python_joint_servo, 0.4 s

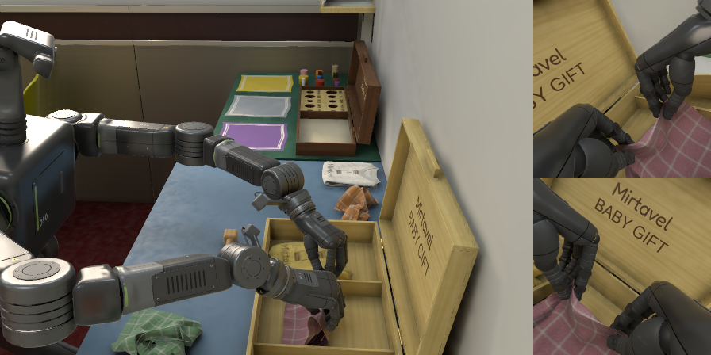R joints 110 42 -108 79 -104 32 -140, 710 -205 885, 22 19 -96, 95 18 26, 0, tips 18 36 125, 22 51 126, 5 49 125, -13 47 122, -27 49 110. L joints 96 3 -84 47 86 -39 14, 712 -109 886, 8 -34 -94, -82 51 -25, 0, tips 18 -45 125, 26 -57 127, 2 -46 125, -13 -47 122, -28 -49 109. Torso joints 180. Base. Camera 672 -944 1561, -8 88 -47, 100 8 -1
right.servo_j([1.913, 0.732, -1.877, 1.371, -1.820, 0.554, -2.439])
right.gripper.move(0.000)
right.move_thumb(0.018, 0.036, 0.125)
right.move_index(0.022, 0.051, 0.126)
right.move_middle(0.005, 0.049, 0.125)
right.move_ring(-0.013, 0.047, 0.122)
right.move_little(-0.027, 0.049, 0.110)
left.servo_j([1.676, 0.049, -1.460, 0.826, 1.493, -0.674, 0.247])
left.gripper.move(0.000)
left.move_thumb(0.018, -0.045, 0.125)
left.move_index(0.026, -0.057, 0.127)
left.move_middle(0.002, -0.046, 0.125)
left.move_ring(-0.013, -0.047, 0.122)
left.move_little(-0.028, -0.049, 0.109)
torso.move(0.180)
base.move(0.000, 0.000, 0.000)

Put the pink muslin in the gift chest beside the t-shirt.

right.servo_j([1.859, 0.663, -1.911, 1.263, -1.918, 0.457, -2.364])
right.move_thumb(0.019, 0.072, 0.108)
right.move_index(0.018, 0.030, 0.116)
right.move_middle(0.005, 0.040, 0.120)
right.move_ring(-0.013, 0.047, 0.121)
left.servo_j([1.613, -0.036, -1.391, 0.616, 1.559, -0.606, 0.025])
left.move_thumb(0.020, -0.076, 0.108)
left.move_index(0.019, -0.034, 0.117)
left.move_middle(0.004, -0.039, 0.120)
